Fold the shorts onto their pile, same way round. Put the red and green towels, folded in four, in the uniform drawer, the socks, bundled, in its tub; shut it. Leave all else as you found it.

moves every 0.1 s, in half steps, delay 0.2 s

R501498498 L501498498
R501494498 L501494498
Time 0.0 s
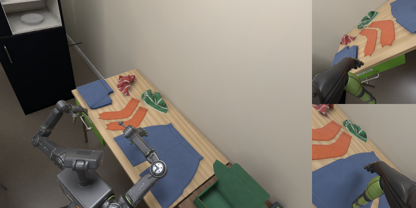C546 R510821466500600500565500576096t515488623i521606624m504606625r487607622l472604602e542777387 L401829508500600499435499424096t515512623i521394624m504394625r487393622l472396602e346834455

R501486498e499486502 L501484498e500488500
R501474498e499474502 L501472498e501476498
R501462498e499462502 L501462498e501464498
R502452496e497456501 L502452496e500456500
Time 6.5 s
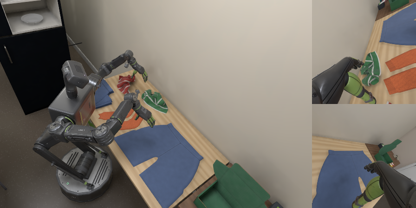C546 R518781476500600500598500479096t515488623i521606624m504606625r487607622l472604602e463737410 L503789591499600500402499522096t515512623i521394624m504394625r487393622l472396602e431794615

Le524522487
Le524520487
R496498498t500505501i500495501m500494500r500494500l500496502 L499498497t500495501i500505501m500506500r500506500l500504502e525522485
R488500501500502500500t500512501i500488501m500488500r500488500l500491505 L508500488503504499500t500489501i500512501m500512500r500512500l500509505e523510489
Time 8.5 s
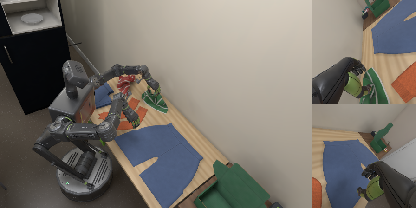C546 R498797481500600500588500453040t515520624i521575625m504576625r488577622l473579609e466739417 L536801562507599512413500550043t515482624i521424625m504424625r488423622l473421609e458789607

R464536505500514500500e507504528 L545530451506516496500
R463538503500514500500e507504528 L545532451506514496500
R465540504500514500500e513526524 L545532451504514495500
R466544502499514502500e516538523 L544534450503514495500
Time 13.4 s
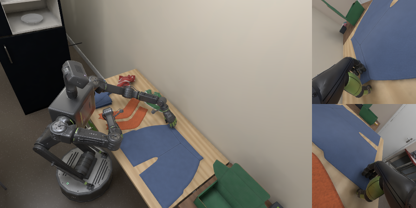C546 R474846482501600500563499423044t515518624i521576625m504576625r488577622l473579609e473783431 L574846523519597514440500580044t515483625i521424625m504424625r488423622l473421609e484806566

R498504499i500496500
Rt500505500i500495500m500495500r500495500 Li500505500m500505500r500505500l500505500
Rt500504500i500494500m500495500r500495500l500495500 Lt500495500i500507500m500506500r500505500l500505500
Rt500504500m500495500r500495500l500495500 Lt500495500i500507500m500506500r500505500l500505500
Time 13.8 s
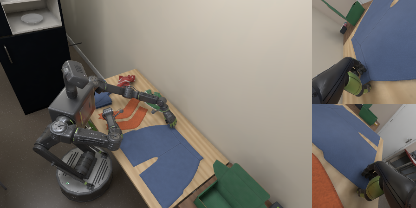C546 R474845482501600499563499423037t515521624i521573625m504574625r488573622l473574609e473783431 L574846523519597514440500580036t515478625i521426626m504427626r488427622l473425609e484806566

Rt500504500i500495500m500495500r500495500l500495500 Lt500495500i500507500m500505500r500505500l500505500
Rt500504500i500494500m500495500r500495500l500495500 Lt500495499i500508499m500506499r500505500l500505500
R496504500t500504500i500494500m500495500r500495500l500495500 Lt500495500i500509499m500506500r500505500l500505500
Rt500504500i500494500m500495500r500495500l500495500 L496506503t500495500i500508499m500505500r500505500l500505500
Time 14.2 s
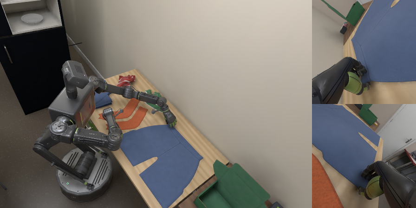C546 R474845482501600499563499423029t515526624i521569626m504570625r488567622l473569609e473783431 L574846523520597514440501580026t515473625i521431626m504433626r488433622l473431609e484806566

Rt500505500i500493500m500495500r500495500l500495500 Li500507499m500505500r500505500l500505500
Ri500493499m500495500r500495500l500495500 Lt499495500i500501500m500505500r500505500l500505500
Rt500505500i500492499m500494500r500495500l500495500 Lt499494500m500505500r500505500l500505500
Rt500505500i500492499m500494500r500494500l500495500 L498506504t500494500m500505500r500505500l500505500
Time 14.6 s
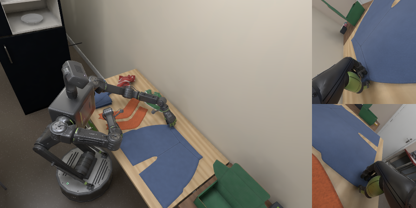C546 R474845482501600499563499423019t515530625i521564626m504565626r488561622l472563609e473783431 L574846523519597514440501580015t516469625i521436626m504440625r488439622l472437609e484806566

R494504499t500505500m500495500r500494500l500495500 Lt500494500m500506500r500505500l500505500
Rt500506500i500499500m500494500r500494500l500495500 Lt500493499m500506499r500505500l500505500
R496504500t499507499m500494499r500494500l500494500 Lt500493499m500506499r500505500l500505500
Rt499507499m500494499r500494499l500494500 L496506503t500492499m500506499r500506500l500505500
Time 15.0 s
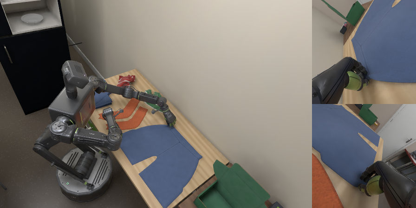C546 R474845482501600500563499423010t516534625i521558626m504559626r488554622l472556609e473783431 L574846523519597514440501580007t515463625i521436626m504446626r488445622l472444609e484806565

Rt500508499m500499500r500495499l501495500 Lr500506500l501505500
Rt500504499i500498500m500499500r500501499l501499500 Lt499494499i500502499m500503499r500502500l501503500
Rt502518494i499490497m500495498r500501500l500502500 Lt501483493i500511497m501506497r500499500l500499500
Rt504531485i499482493m500490496l500502500 Lt503469485i499518494m501510494l500498500
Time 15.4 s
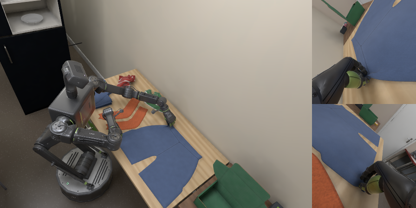C546 R474845482500600500563500423006t515537625i521559626m504556626r487548622l472550610e473783431 L574846523519597514440501580003t516460626i521435626m504449627r487452622l472450609e484806566

Rt505540478i499478490m501487494 Lt505461477i499523492m501513493
Li499519492
hold
Ri502480491
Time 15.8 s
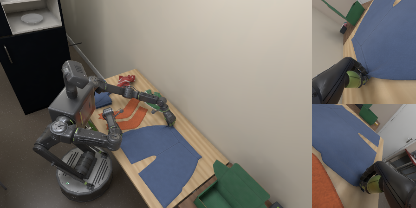C546 R474845482500600500563500423000t514542624i519555625m504554625r487550622l472552609e473783431 L574846523519597514440500580000t516455624i520440625m502449626r487450622l472448609e484806566

Rr500499500 L499506502
R495506497l500499500 Li500520492
R496506498
Ll500501500
R496504498 Lt504465479
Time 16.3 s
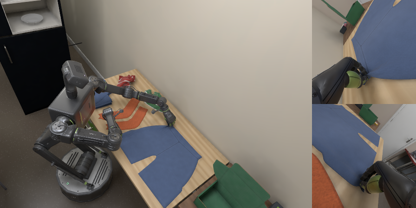C546 R474845482501600500563500423000t514542624i519556625m505555625r487549622l472551610e473783431 L574846523519597514440500580000t516455624i521440625m501450626r487450622l472448609e484806566

Lr500501500
L496506500
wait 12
R500494496 L498502499
R502482492502500501500 L498496499503500499500
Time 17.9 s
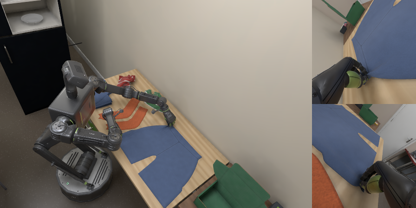C546 R474845482500600500563500423000t514542624i519556625m505555625r487549622l472551609e473783431 L574846523519597514440500580000t517455624i521440625m501450626r487451622l472449609e484806566

R506466487504500502500 L499486497
R509454482503500504500i500479490 L500476496
R509450480 L500470496502500496500
R510452478502502501500e501450474 L500472496504500497500
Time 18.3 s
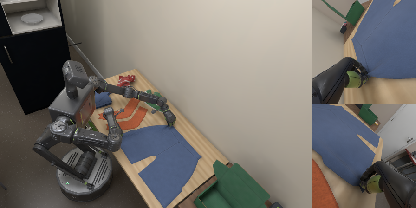C546 R475840480499600501563502423000t514543624i520556625m505555625r487549622l472551609e473780428 L575845523520597515440500580000t517454624i522440625m502450626r487451622l472449609e484806566

R512454479504502502500m500488494e501438474 L500474496504500497500
R515452478503500504500e496434471 L501474494504500497500
R516454476503500504500e492436470 L501478494
R514454476505502504500e488436470 L502478492503500499500
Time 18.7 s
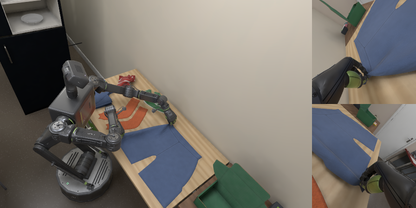C546 R478830476497600503563504422000t515543624i521556625m505555626r487549622l472551609e473770422 L575839522522596517440499580000t517454624i522440625m502450626r487451622l472449609e485804566

R514454476505502504500e485438466 L502476492505500498500
R516456475505502503500e481440469 L501478494
R516456475505500503500e478442467 L502476492503500499500
R516456475505500504500e475444468 L502478492503500499500
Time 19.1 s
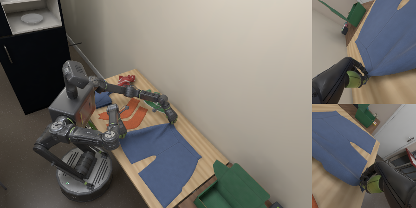C546 R482820471494600506562508422000t515543624i521556625m505555626r487549622l472551609e471756415 L576835521522595520440498580000t517454624i522440625m502450625r487451622l472449609e487802565

R517456473505502504500e474450470 L500480491505500498500
R518456471505502503500e475464468 L502478492
R518458471505502503500 L502480492503500499500
R518460471 L500482491504500500500
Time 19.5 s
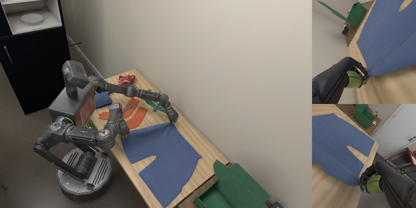C546 R486811466492599510561513422000t515543624i521556625m505555626r487549622l472551609e465743409 L577831520523595522440496580000t517454624i522440625m502450625r487451622l472449609e488800563

R518460471503500504500 L502480490
R519460469505500504500 L502482492504500497500
R519462469505502503500 L502484492505500498500
R519464469505502503500 L502484490
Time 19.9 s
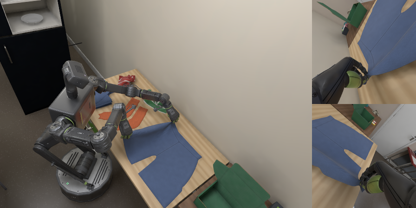C546 R490803460489599513560517422000t515543624i521556625m505555626r487549622l472551609e461740401 L578827518523594524440494580000t517454624i522440625m502450625r487451622l472449609e490797561

R515470474 L502486492503502499500
R509478480502500501500 L498490495
R504488491 L497492496
hold
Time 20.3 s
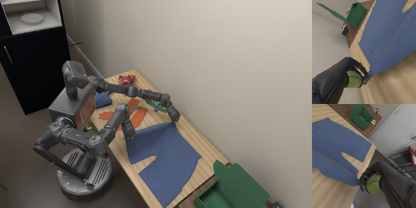C546 R495796454487598516559521422000t515543624i521556625m505555626r487549622l472551609e457738396 L579825516524593527441493580000t517454624i522440625m502450625r487451622l472449609e491795559

hold
R496498498 L498498499
R496498498
hold
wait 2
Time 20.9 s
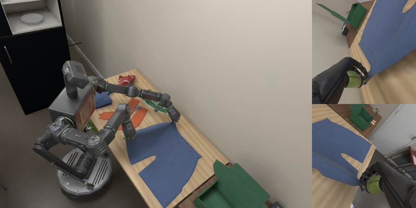C546 R495795453487598517559521422000t515543624i521556625m505555626r487549622l472551609e456738395 L579824516524593527441493580000t517454624i522440625m502451625r487451622l472449609e491795559

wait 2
B501499500
B507494500
B517486500
B526477500
B534470500
B541465500
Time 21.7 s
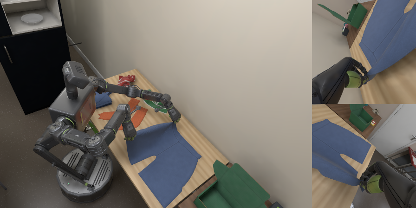C546 R497795451488598516559520422000t515543624i521556625m505555626r487549622l472551609e459738391 L581824514525593526441493580000t517454624i522440625m502451625r487451622l472449609e494795555

B545461499
B547459499
B547460500
R495496502500500500500 B545461500
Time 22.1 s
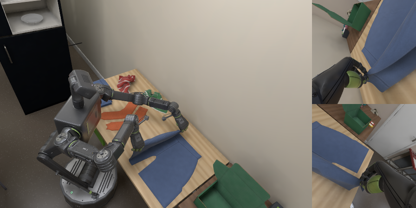C546 R512795431487598517559521422000t515543624i521556625m505555626r487549622l472551609e472738373 L595824494524593527441493580000t517454624i522440625m502451625r487451622l472449609e508795536

B541464500
B535469500
B528476500
B520484500
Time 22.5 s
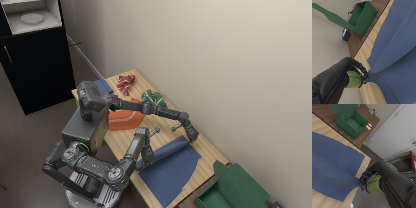C546 R527795410487598517559521422000t515543624i521556625m505555626r487549622l472551609e488738352 L611824473524593527441492580000t517454624i522440625m502451625r487451622l472449609e523795516

B510492500
hold
hold
hold
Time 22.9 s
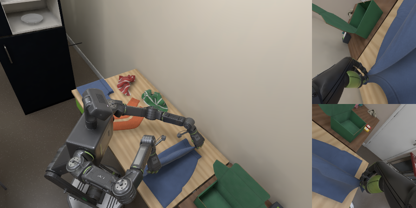C546 R534795400487598517559522422000t515543624i521556625m505555626r487549622l472551609e495738342 L619824463524593527441492580000t517454624i522440625m502451625r487451622l472449609e530795507

hold
hold
hold
hold
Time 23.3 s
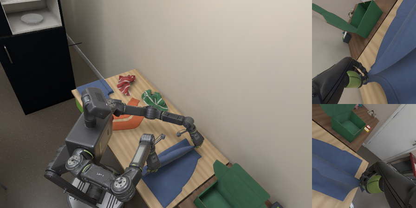C546 R534795401487598517559521422000t515543624i521556625m505555626r487549622l472551609e495738342 L618824464525593526441493580000t517454624i522440625m502451625r487451622l472449609e530795506

hold
hold
hold
hold
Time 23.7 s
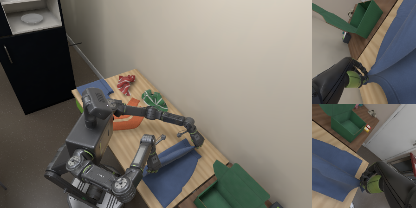C546 R534795401487598517559521422000t515543624i521556625m505555626r487549622l472551609e495738342 L618824463524593527441493580000t517454624i522440625m502451625r487451622l472449609e530795506

hold
hold
hold
hold
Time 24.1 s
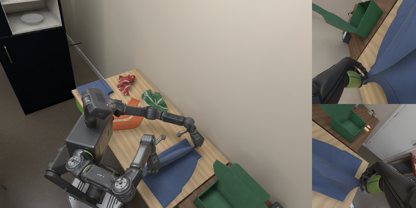C546 R534795401487598517559521422000t515543624i521556625m505555626r487549622l472551609e495738342 L618824464524593527441493580000t517454624i522440625m502451625r487451622l472449609e530795506

R502504490502500501500 L499498497
R511510481504500502500 L501500494503500499500
R518516471505500504500 L504504491
R522520462506500505500 L505506489504500500500
R523524460509500504500 L507506490
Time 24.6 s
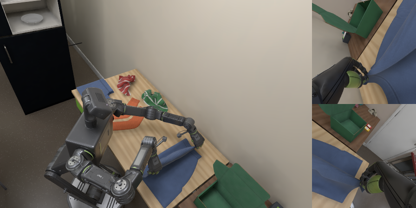C546 R536797399486597518559523422000t515543624i521556625m505555626r487549622l472551609e495739341 L618825463525593527441492580000t517454624i522440625m502451625r487451622l472449609e530795506

R524526463509500504500 L505506489503500499500
R524528463506502505500 L505508489504500500500
R523528465506502505500 L505510489504500500500
R521530466508500506500 L505508489504500497500t503465479
